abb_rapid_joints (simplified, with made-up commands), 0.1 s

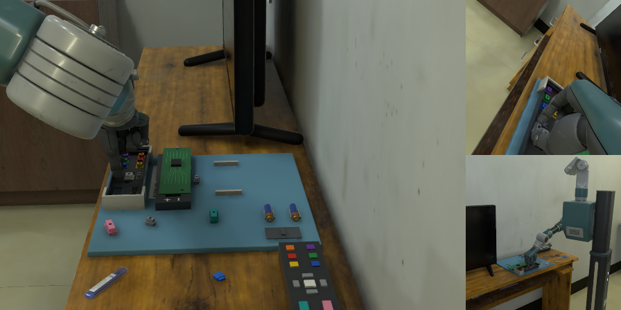R joints 62 43 -101 117 48 -35 12, 381 29 40, 3 5 -100, 28 96 6, 1, tips 16 35 124, 16 59 125, 7 44 68, -10 41 61, -22 40 56. Torso joints 626. Base. Camera 253 -1047 516, 27 88 -39, 95 -30 -1
MoveAbsJ [62.2,42.7,-100.5,116.7,48.1,-35.0,12.1], v10, fine, tool0;
g_MoveTo 1.2;
Set_thumb [15.7,35.4,124.0];
Set_index [15.6,59.4,125.2];
Set_middle [6.7,43.9,68.4];
Set_ring [-10.3,41.2,61.2];
Set_little [-21.6,39.8,55.6];
Set_torso [626.3];
Set_base [0.0,0.0,0.0];

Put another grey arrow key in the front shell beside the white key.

MoveAbsJ [62.4,42.4,-100.8,116.4,48.4,-35.1,11.6], v20, fine, tool0;
g_MoveTo 0.3;
Set_thumb [15.7,39.6,123.1];
Set_index [15.6,55.6,124.3];
Set_middle [6.6,43.9,68.5];
Set_ring [-9.7,40.8,60.6];
Set_little [-21.3,40.2,55.1];
Set_base [-0.1,0.1,0.0];
